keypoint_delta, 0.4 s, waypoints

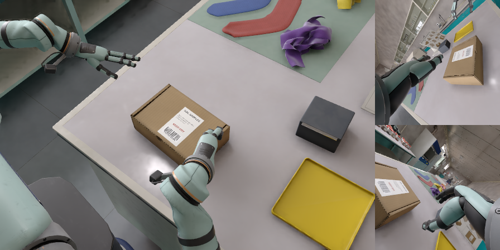R 9 733 437, 16 91 38, 36 -41 84, 61, tips 13 2 104, 18 76 105, 3 76 105. L -260 739 702, 24 97 2, -97 24 -2, 41, tips 58 -73 72, 28 -122 78, 5 -132 82. Base. Camera 924, -5 82 57, 100 6 0

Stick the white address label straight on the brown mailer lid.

R496499497500502497503498504t500499499i501500500m501499501 L499499498504499499495501499t500500500i500500500m500500500 B500500500
